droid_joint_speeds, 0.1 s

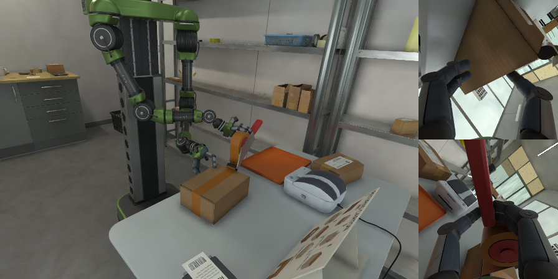R joints -52 18 75 -19 -36 62, 589 267 239, 96 26 2, 13 -53 84, 16, tips 0 -17 145, 12 15 146, -12 16 145. L joints -35 -8 78 -116 -53 -18, 549 41 86, 88 -24 -40, 46 60 66, 62, tips 0 41 146, 12 -38 146, -12 -38 147. Torso joints 618. Base. Camera 1328 -575 666, -72 57 -39, 61 79 4

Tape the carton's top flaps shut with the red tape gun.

[-0.02, 0.03, -0.05, -0.07, -0.01, 0.04, 0.99, 0.000, 0.000, 0.000, 0.000, 0.000, 0.000, 0.000, 0.000, 0.000, 0.00, 0.00, 0.00, 0.00, 0.00, 0.00, 0.63, 0.000, -0.014, -0.007, 0.000, 0.000, 0.000, 0.000, 0.000, 0.000, 0.000, 0.000, 0.000, 0.00]
